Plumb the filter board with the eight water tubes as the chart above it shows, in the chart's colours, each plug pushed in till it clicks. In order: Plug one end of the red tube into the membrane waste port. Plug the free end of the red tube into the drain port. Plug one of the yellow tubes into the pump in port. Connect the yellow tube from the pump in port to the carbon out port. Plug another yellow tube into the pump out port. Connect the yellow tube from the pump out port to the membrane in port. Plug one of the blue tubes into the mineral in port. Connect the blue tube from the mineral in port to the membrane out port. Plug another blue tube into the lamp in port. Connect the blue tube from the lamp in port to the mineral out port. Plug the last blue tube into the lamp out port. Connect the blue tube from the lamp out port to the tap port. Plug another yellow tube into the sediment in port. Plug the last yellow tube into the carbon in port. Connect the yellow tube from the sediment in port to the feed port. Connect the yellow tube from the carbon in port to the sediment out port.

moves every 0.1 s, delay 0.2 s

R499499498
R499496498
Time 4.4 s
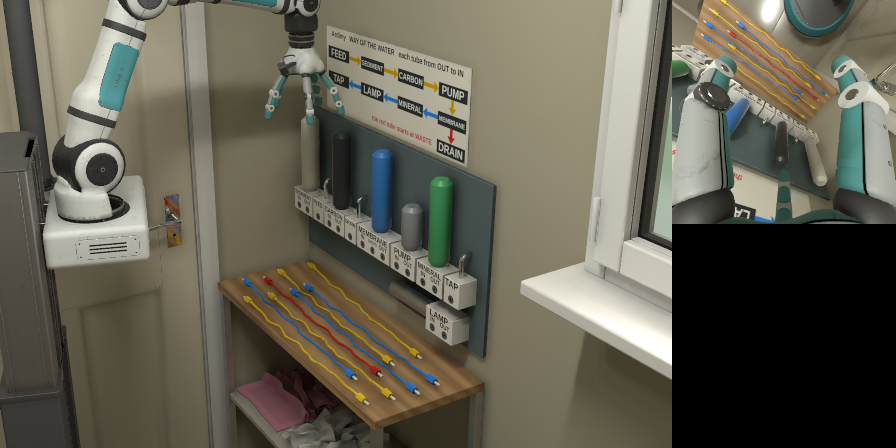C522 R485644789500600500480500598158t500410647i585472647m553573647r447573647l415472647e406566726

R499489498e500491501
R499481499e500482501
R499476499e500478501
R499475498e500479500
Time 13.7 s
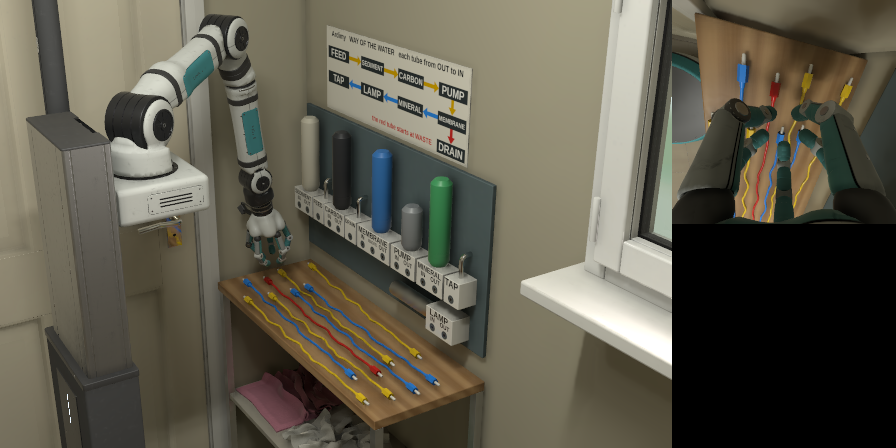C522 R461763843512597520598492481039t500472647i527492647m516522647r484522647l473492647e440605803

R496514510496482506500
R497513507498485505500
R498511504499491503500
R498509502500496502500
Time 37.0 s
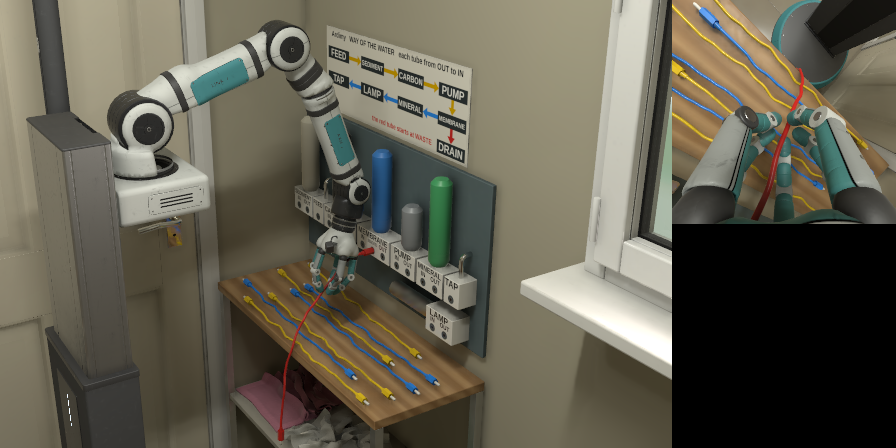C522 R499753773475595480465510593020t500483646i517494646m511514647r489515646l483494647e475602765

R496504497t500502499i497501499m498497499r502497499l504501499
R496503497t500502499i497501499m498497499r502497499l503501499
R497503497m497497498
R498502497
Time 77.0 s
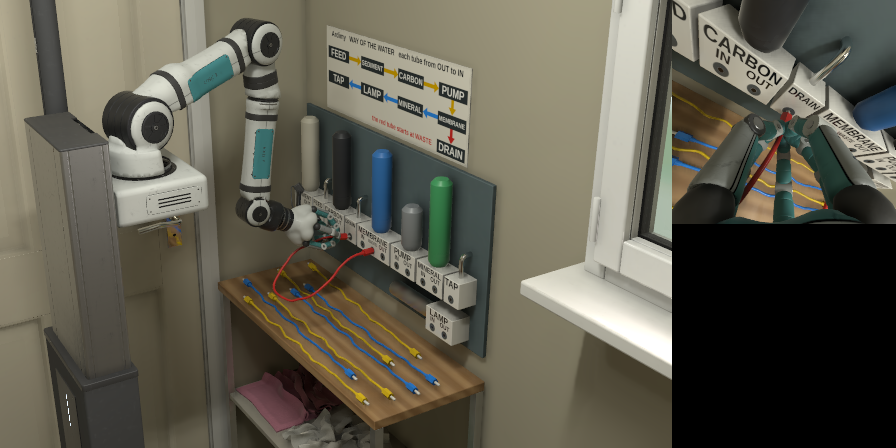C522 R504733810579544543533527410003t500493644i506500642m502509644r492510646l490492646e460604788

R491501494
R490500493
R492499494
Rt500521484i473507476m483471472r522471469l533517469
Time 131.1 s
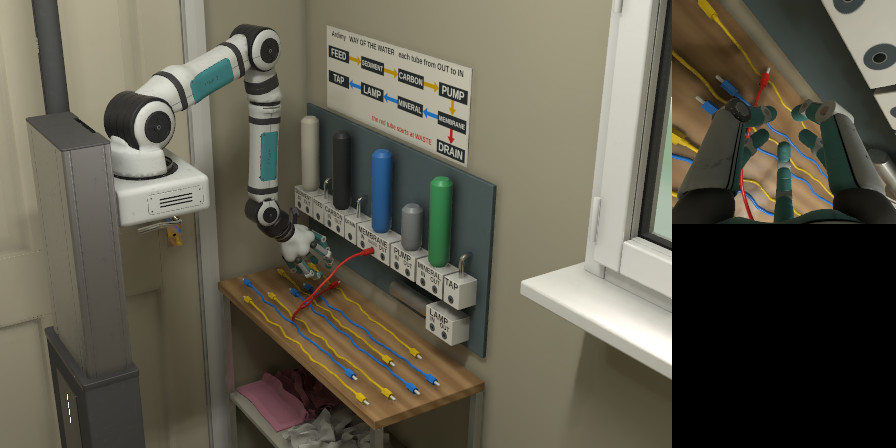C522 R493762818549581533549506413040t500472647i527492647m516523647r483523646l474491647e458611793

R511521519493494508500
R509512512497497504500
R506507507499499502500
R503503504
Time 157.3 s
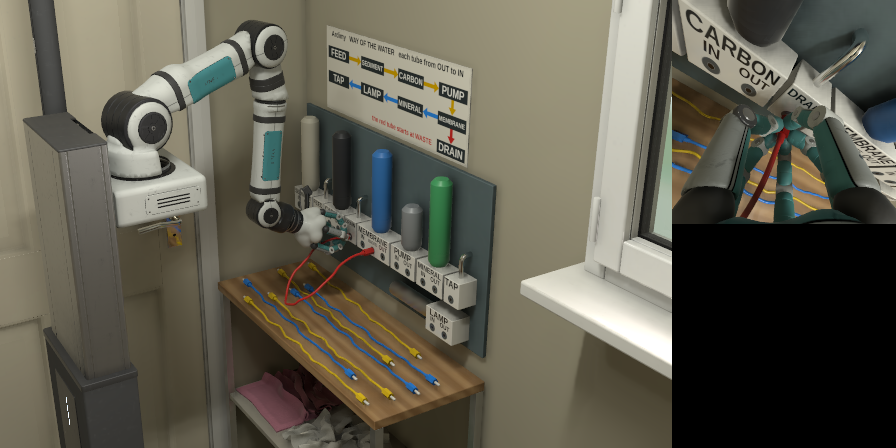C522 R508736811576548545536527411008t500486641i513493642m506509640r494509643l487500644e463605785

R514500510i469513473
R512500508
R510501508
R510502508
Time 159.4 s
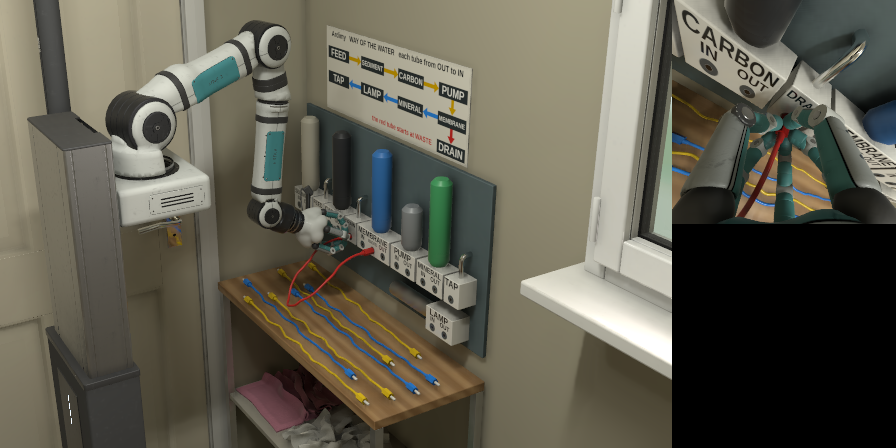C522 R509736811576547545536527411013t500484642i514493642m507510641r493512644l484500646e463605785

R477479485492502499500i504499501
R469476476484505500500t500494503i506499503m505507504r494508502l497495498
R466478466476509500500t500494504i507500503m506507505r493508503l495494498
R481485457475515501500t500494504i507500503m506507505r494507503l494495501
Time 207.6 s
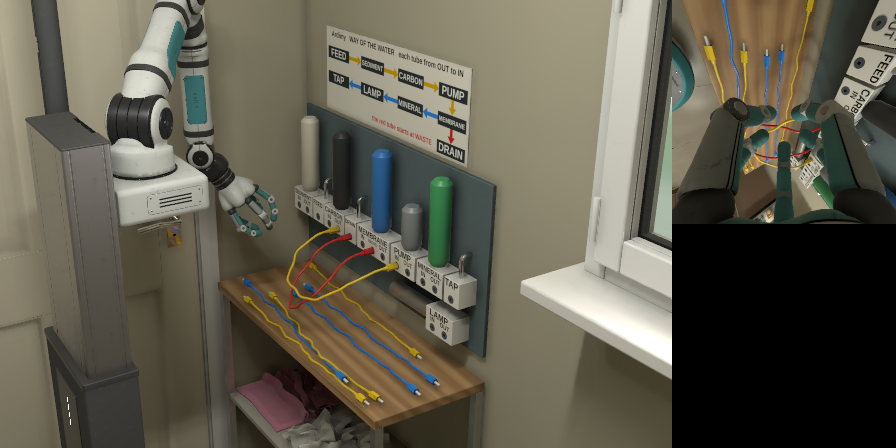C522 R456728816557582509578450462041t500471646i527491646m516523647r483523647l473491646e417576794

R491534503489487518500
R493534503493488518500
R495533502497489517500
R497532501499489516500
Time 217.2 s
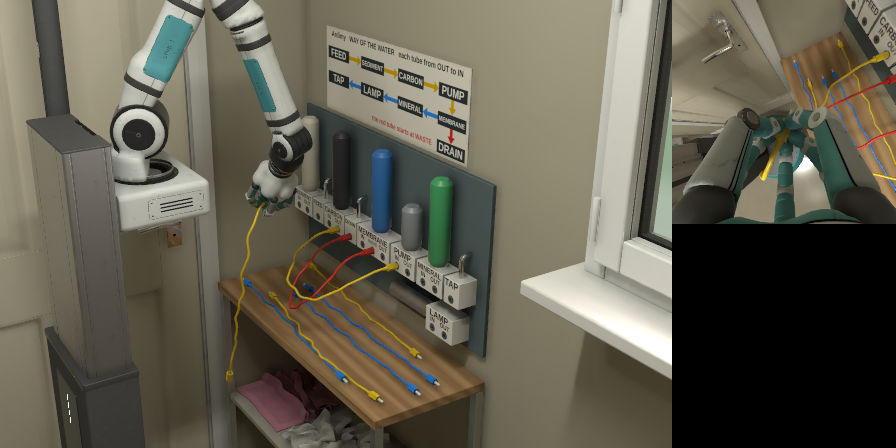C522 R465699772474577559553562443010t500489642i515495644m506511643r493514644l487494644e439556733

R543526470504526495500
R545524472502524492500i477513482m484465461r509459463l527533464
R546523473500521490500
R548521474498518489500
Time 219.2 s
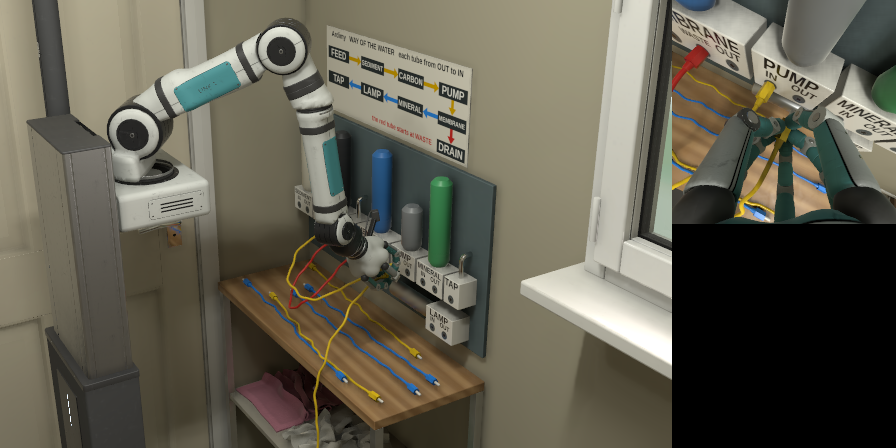C522 R535734752551568553524547415010t500489642i515495644m506511643r493514644l487494644e478593721

Rt499518488m485463458
hold
R499499501t499518488i480514485
Rt499518488
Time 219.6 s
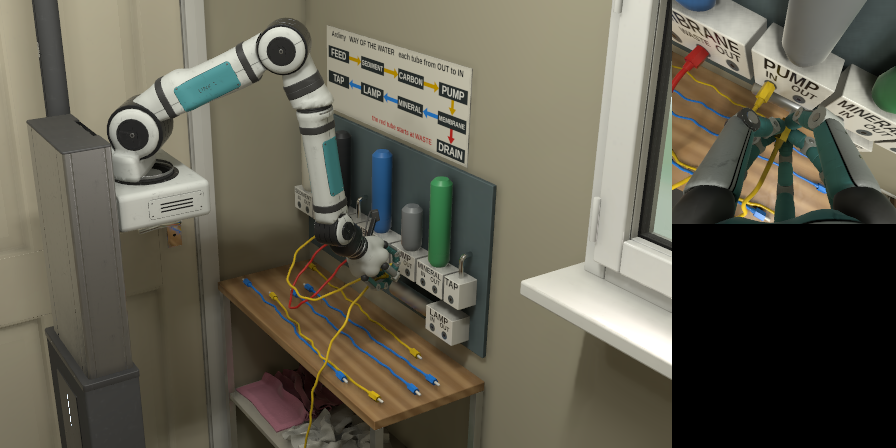C522 R535734752551568553525547415010t500489642i515495644m506511643r493514644l487494644e478593721

Rt499518488
Rt499518487m484463457
Rt499518487
Rt499518487
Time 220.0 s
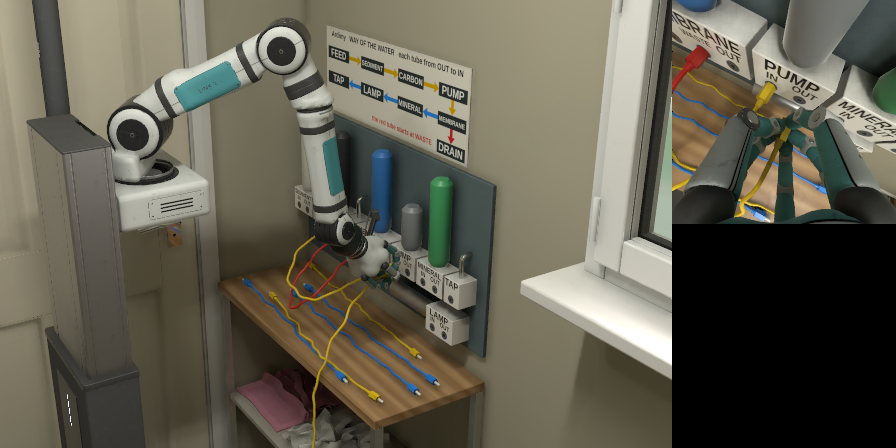C522 R535734752551568553525547415010t500489642i515495644m506511643r493514644l487494644e478593721

Rt499518488
Rt499518488
R500499501500501500500t499518488
R503500502500503500500t498518488i481514486
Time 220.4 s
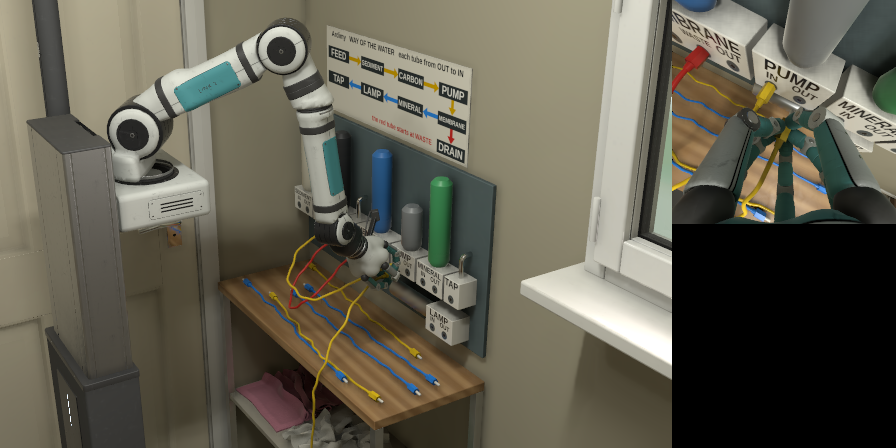C522 R535734752551568553525547415010t500489642i515495644m506511643r493514644l487494644e478593721

R506501504500504500500t498518487m484463456
R508501505t498518488
R507501504t498518488
R504502502t498518488
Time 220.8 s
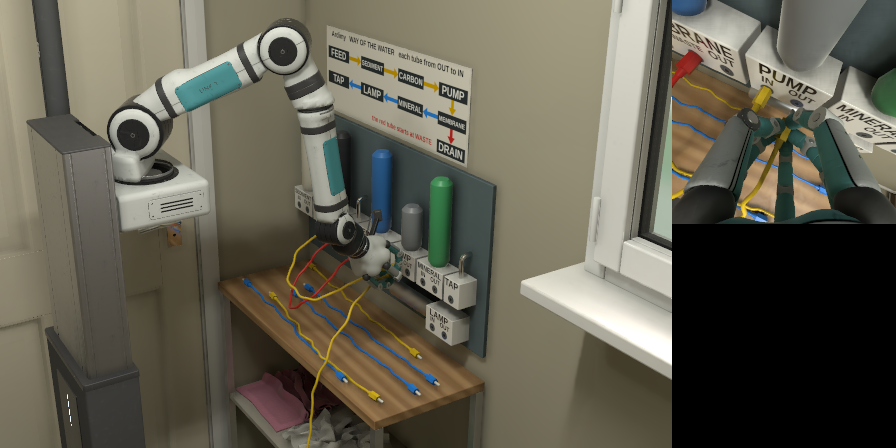C522 R537735753553568551521547414010t500489642i515495644m506511643r493514644l487494644e478593723

R502502501t498518487
R501502501t498518487m484462455
R501501501t498518487
R501500501t498518488
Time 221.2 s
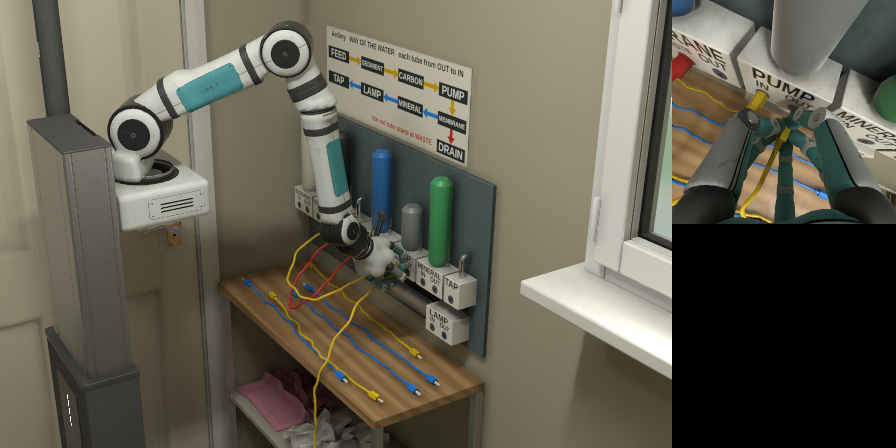C522 R539736754553568551521547414010t500489642i515495644m506511643r493514644l487494644e479595724

R501499501t498518488
R501498501t498518488i482514487
R502498501t498518488
R503498502t498518488
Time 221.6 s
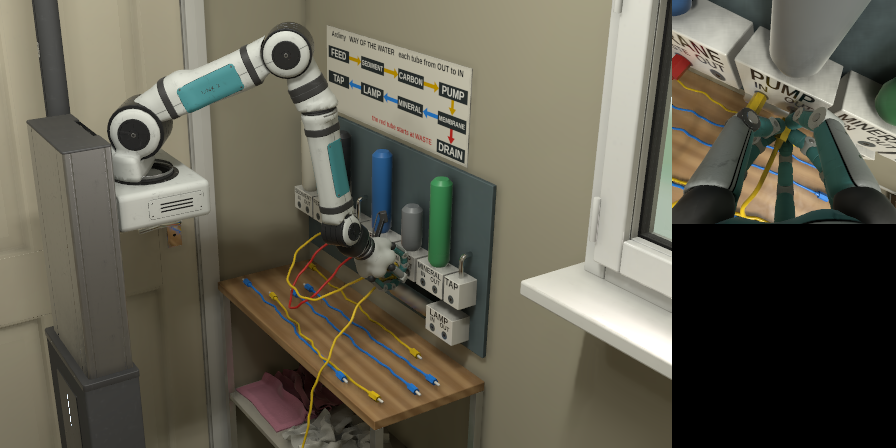C522 R540736755553568551521547414010t500489642i515495644m506511643r493514644l487494644e480595724

R503499503t498518488
R503499503t498518488
R503499503t498518488
Rt498518488
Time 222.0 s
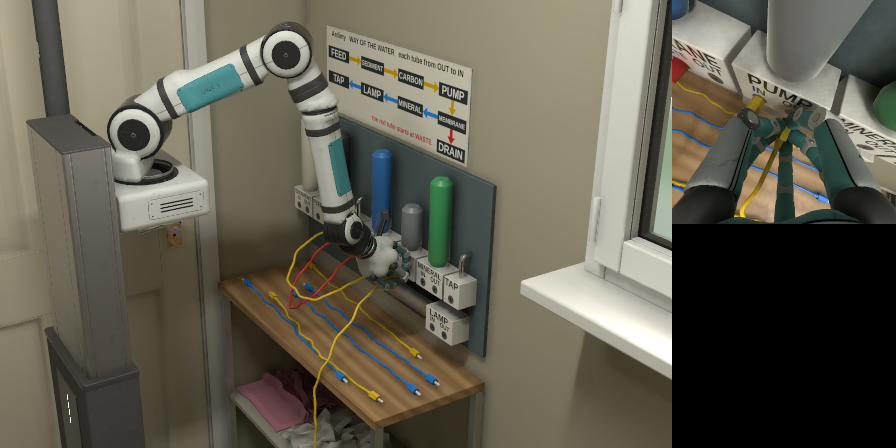C522 R541736755553568551521547414010t500489642i515495644m506511643r493514644l487494644e480595725

Rt498518488
Rt498518488
Rt498518488i483514488
Rt498518488
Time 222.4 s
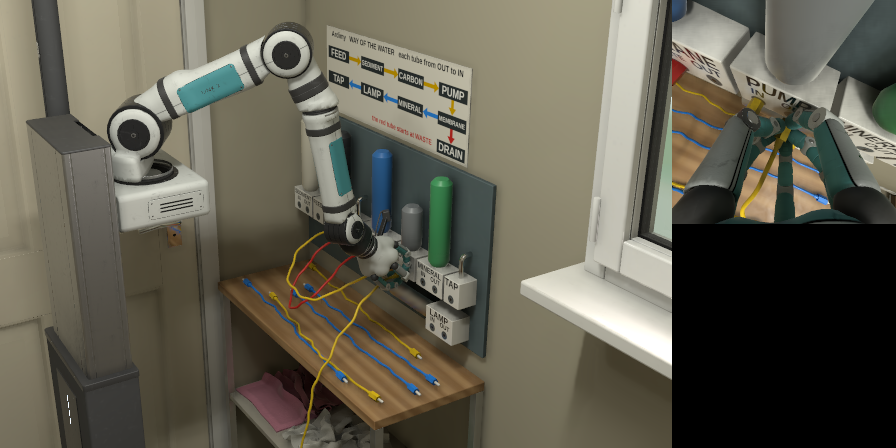C522 R542736756553568551521547414010t500489642i515495644m506511643r493514644l487494644e480596725

R499499500t498518488
Rt498518488
Rt498518488
Rt498518488
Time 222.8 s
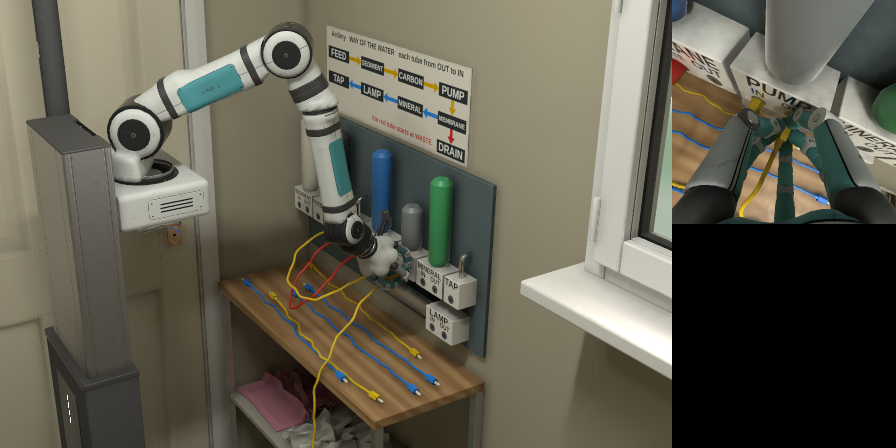C522 R542736756553568551521547414010t500489642i515495645m506511643r493514644l487494644e480596725

R499499500t498518488
Rt498518488
Rt498518488
Rt497518488
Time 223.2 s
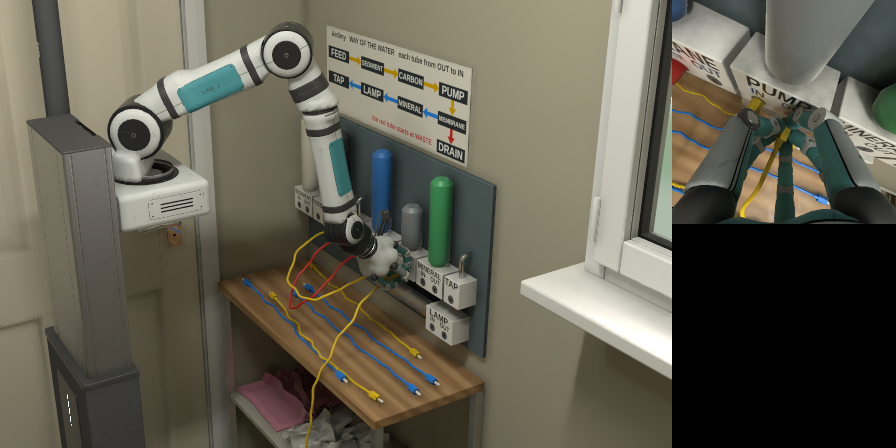C522 R542736756553568551521547414010t500489642i515495645m506511643r493514644l487494644e480596725

Rt498515490i485511490m482466459r512462465l529528466
Rt499507496i494505496m492483486r506481488l515513488
R501499501t500499500i501500500m500500501r500499500l500500501
Rm500501501r499500500l499500500
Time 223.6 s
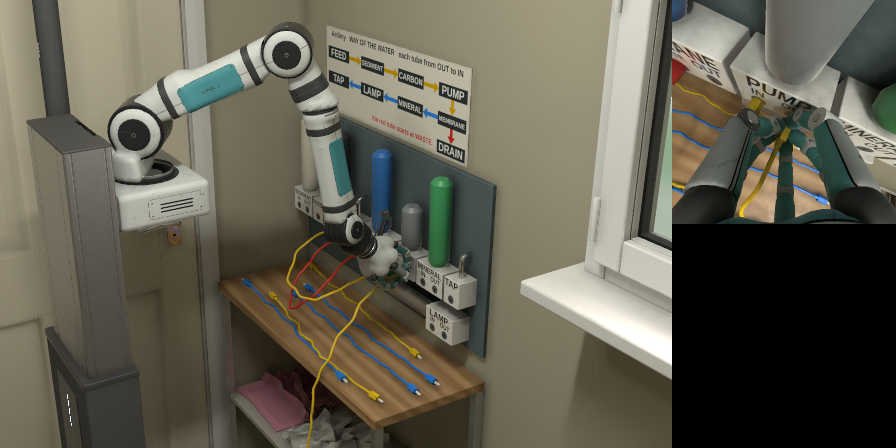C522 R542736756553568551521547414010t500489642i515495645m506511643r493514644l487494644e480596725

R500500501t500499500m500502501r499500500
R499500500i502499501r500499499l500501499
Rt500498500i504499501m501502500r499500499l499501499
R497500499502500497500t500498500
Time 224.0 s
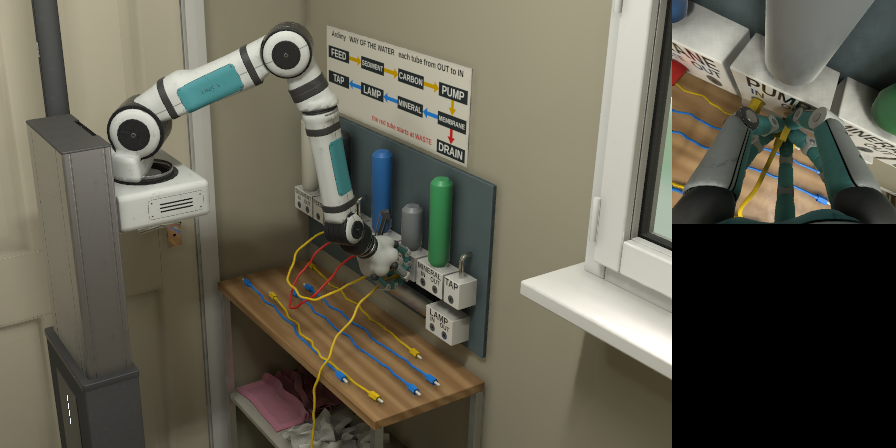C522 R542736756553568551521547414014t500487643i515495644m507512644r492517646l484492646e480596725

R496501498505501492500t500498500i505499501m501502500r499499499l499501499
R495501497506502489500t500499500r500499499l500501499
R495500497506502489500t500501500i501500500m500500499r500499499
R495501498507502489500t500501500i499500500
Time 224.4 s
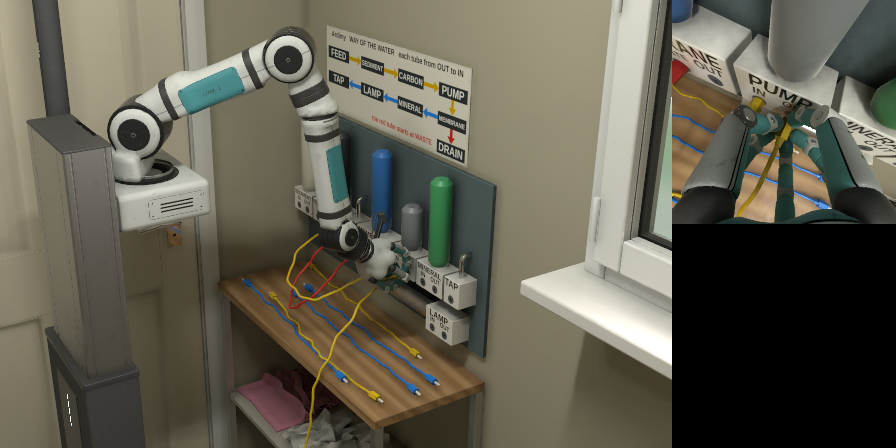C522 R541736755559561553524549416018t500485643i519494645m508514644r491517645l483493645e481598724

R495501498507502489500
R497500498504501492500t500499501m502501501r499501501l499500501
R498499499t500495502i501499500m504503502r497502501l497500501
Rt500494503i502499501m504504503r497502502l496500502
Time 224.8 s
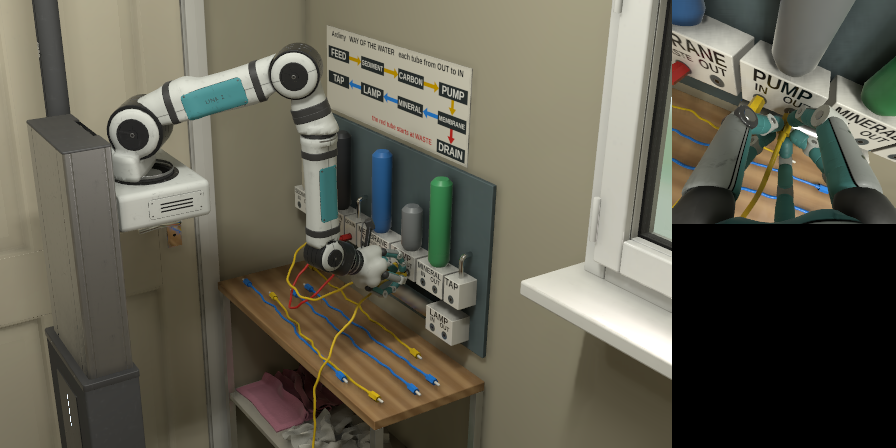C522 R540736754569546556530552420017t500486643i519494645m508514643r491516644l483493644e484606720

Rt500494502m504503502r497501501
Rt500496501i502499501r498501501l497499501
Rt500497501m502501501
hold
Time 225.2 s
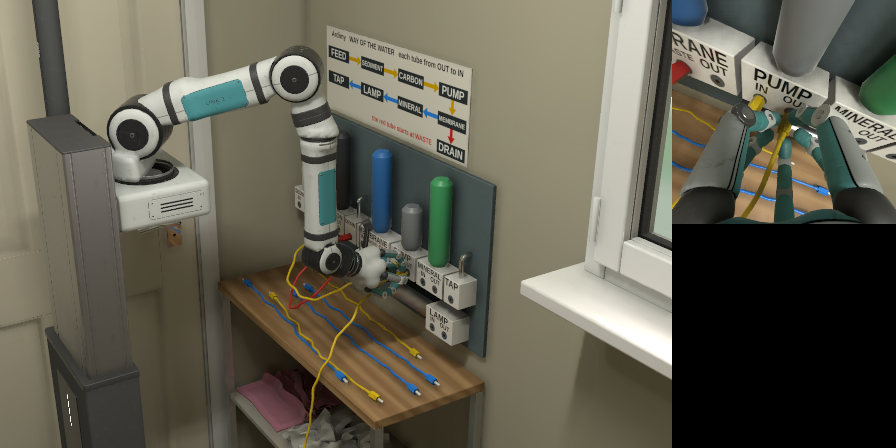C522 R539736754569545556530552420026t500479645i520493646m512517646r488518646l480493646e484607720

hold
R499500500m499499500l501501500
Rt500504500i496501500m497496500r502497500l504502500
hold
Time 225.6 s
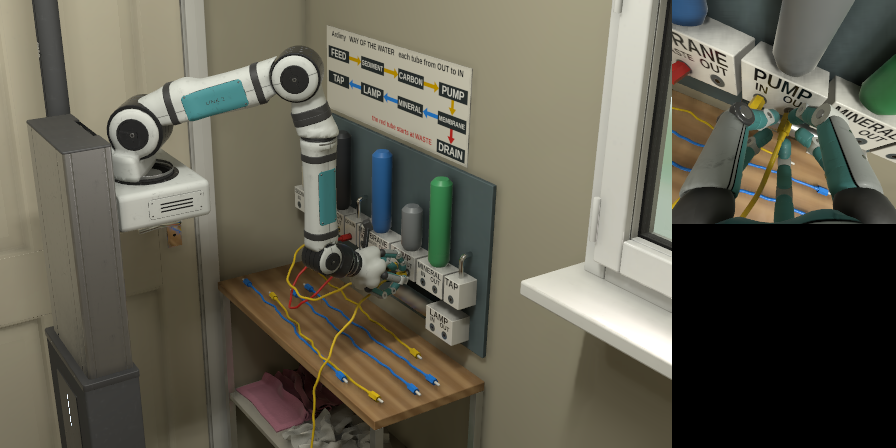C522 R539736754569545556530552420029t500477646i521493646m513518647r487518646l478493646e484607720

R498499499t500504500i496502500m497496500r502497500l504501500
Rt500504500i496502500m497496500r502496500l505501500
R499499500t500504500i496502500m497496500
R500499501t500504500i496501500m497496500r502496500l505502500
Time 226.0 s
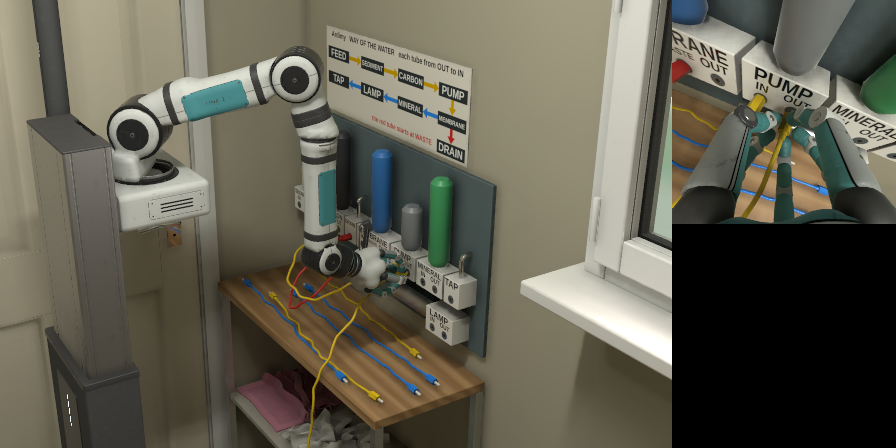C522 R539736754569545556530552420021t500481646i518494646m510514647r489516646l482494646e484607720

R501499501t500504500i495501500r503496500l505502500
R503499502t500504500i501500500m500500499l500501500
R505498503t500505497i492503496m494492495r505494496l509503495
R508499505t500516489i476508483m484478482r515480483l526508482
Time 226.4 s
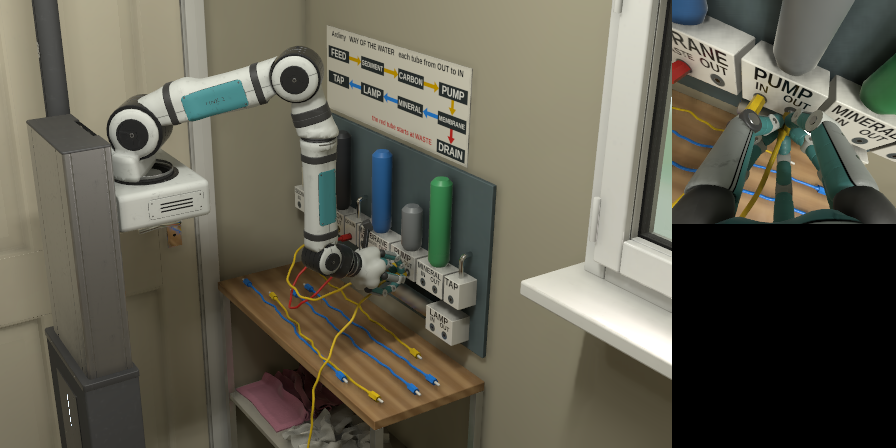C522 R539736754569545556530552420013t500486647i514495647m508512648r491513647l485495648e484607720

R510499506t500526480i464511469m477467467r523468466l538512466
R512500508t500528477i462513463m476465461r525465460l542515459
R512501509t500527478i463513464m477466462r523466461l539517460
R510501508500500500500i463512464r523466463l539516462
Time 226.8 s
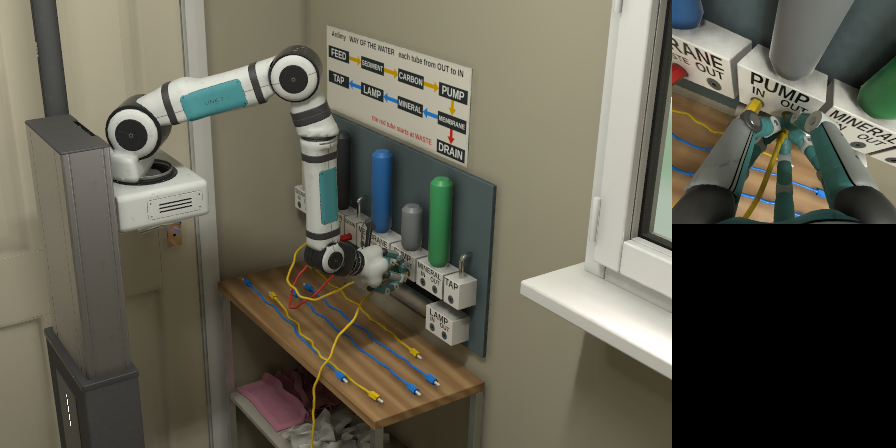C522 R542736755569545556530552420009t500489645i512496645m506510646r492512646l487494646e484607721

hold
Rr523466463
hold
hold
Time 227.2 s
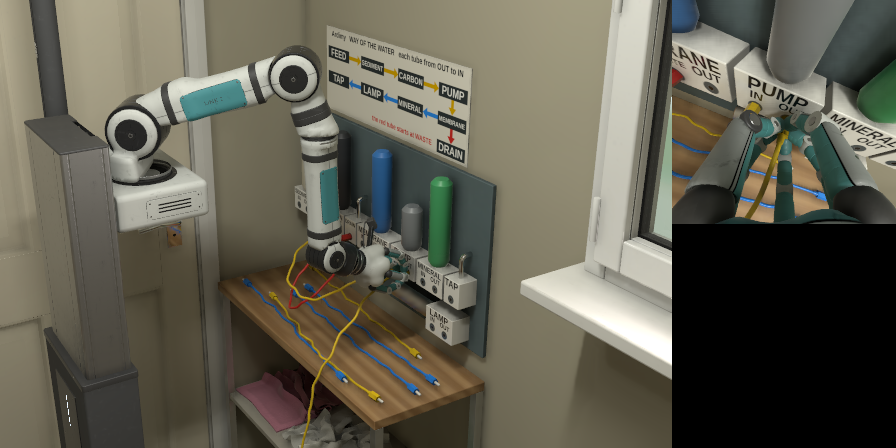C522 R542735756570545556530553421009t500489644i511496645m505510645r492512646l487494646e485607722

hold
hold
hold
hold
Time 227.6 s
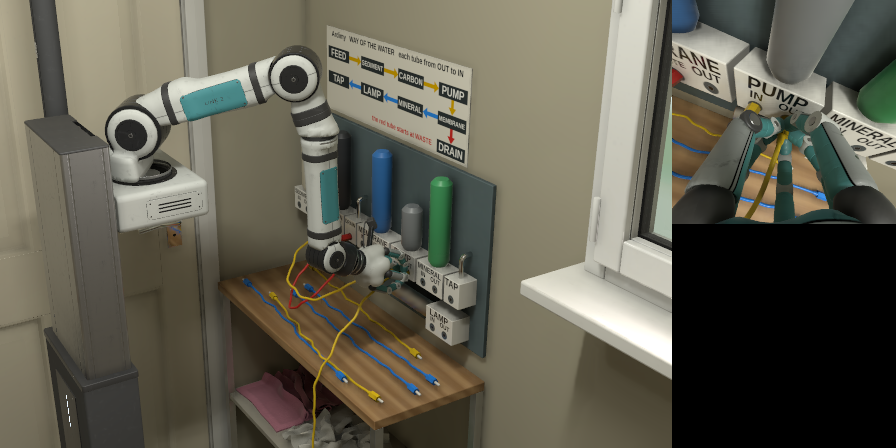C522 R542735756570545556530553421009t500489644i511496645m505510645r492513646l487494646e485607722

hold
hold
hold
hold
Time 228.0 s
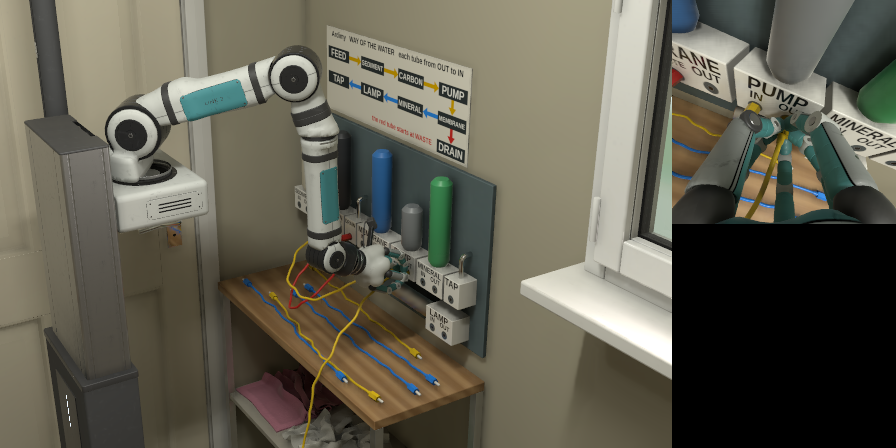C522 R542735756570545556530553420009t500489644i511496645m505510645r492513646l487494646e485607722

hold
hold
hold
hold
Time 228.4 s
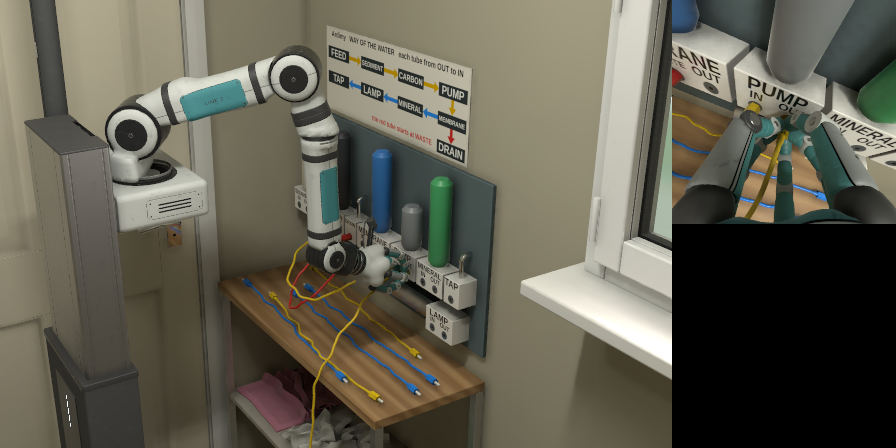C522 R542735756570545556530553421009t500489644i511496645m505510645r492513646l487494646e485607722

hold
hold
hold
hold
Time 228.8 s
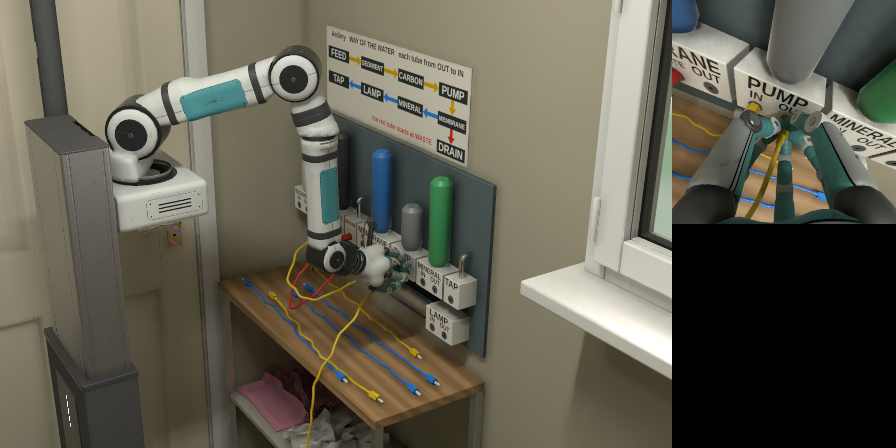C522 R542735756570545556530553421009t500489644i511496645m505510645r492513646l487494646e485607722

hold
hold
hold
hold
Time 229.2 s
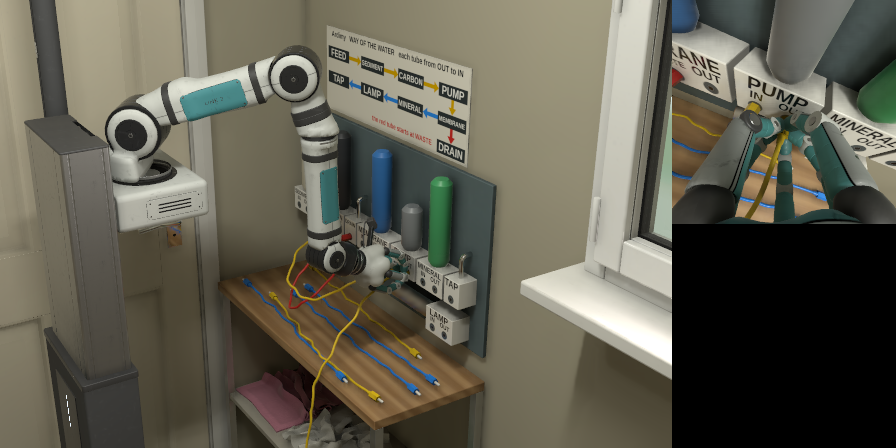C522 R542735756570545556530553421009t500489644i511496645m505510645r492513646l487494646e485607722

hold
hold
hold
hold
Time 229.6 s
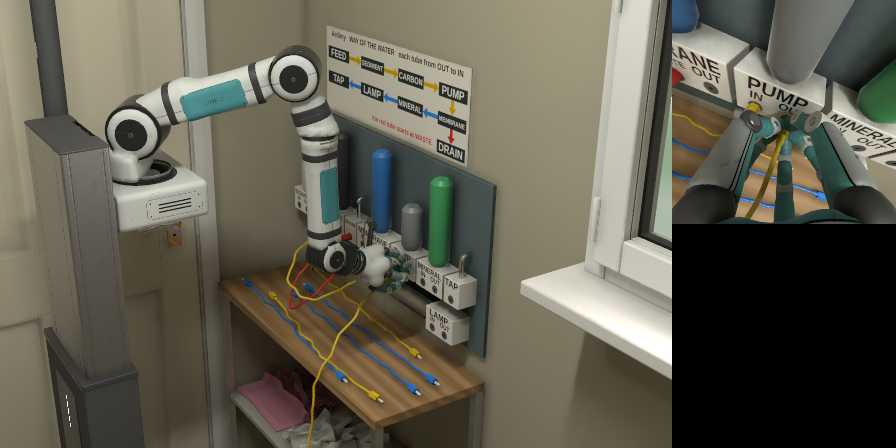C522 R542735756570545556530553421009t500489644i511496645m505510645r492513646l487494646e485607722

hold
hold
hold
hold
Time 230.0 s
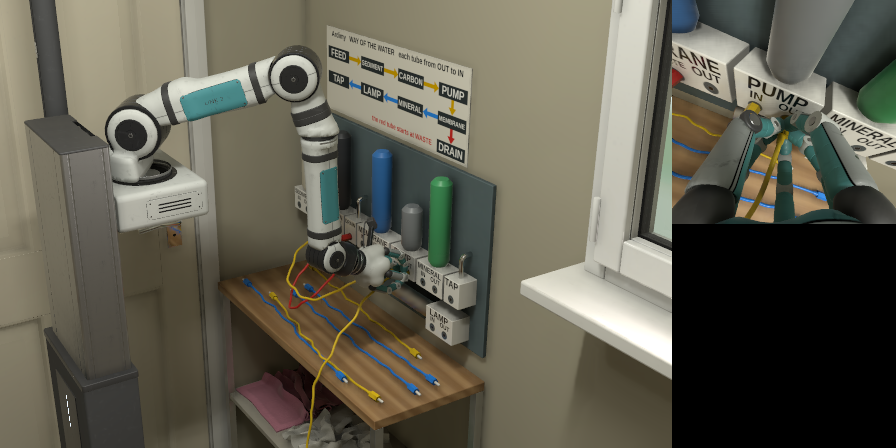C522 R542735756570545556530553421009t500489644i511496645m505510645r492513646l487494646e485607722

hold
hold
hold
R503500503t500522484i469510473m481471471r520471472l533513471
R499499499t500509495i487504492m492487492r509487492l515506492
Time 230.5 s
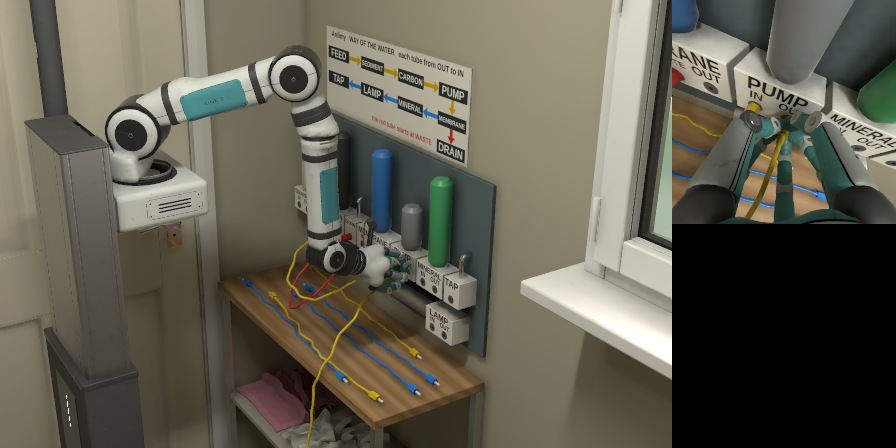C522 R542735756570545556530553421009t500489644i511496645m505510645r492513646l487494646e485607722

R496499498t500499500i501500500m499500500r500499500l500501500
R494498497m500501500r499500500l499500500
R489496494t500500499r500500499
R484494490t500500499i501499500m500500499r500500499l500501499
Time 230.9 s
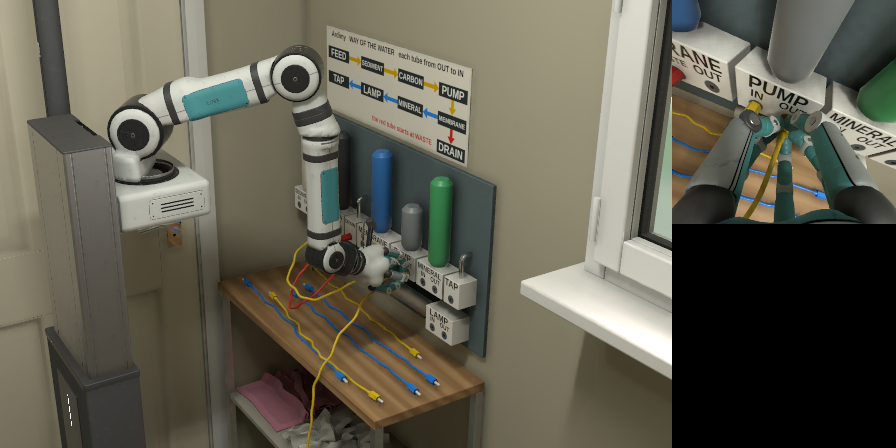C522 R542735755570545556530552420012t500487645i512496645m507512647r492514647l486493647e484607721

R482492487499495499500t500498500i503499500m501501499r499502499l498500499
R482491486496489497500t500493501i507497501m505506500r496505500l493498500
R482491486493480494500t500488502i511496501m508509501r493508500l490498500
R482493486490471491500t500489502m508508501l491498501
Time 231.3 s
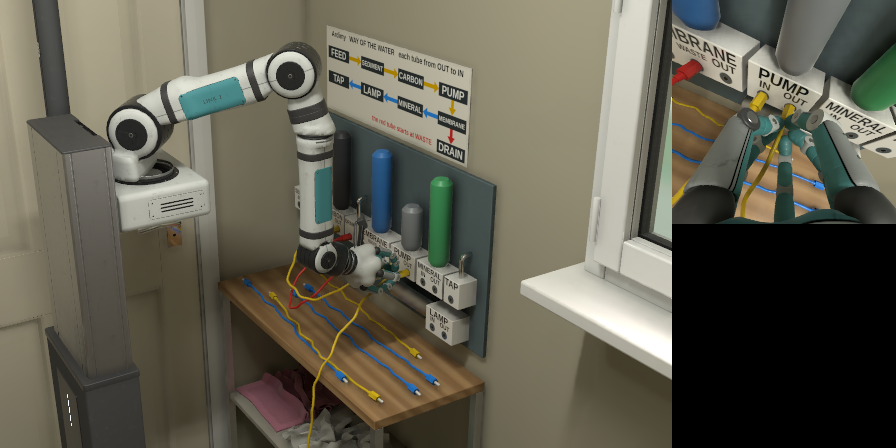C522 R535733751567545559535551421014t500486644i514496645m507512646r491515646l485493646e483604717

R484494486488468489500i507498501m505506501r496504500l494499500
R485495488487467488500t500497501i504499501m503503500
R485496490486467488500
R486497491486468489500t500499500
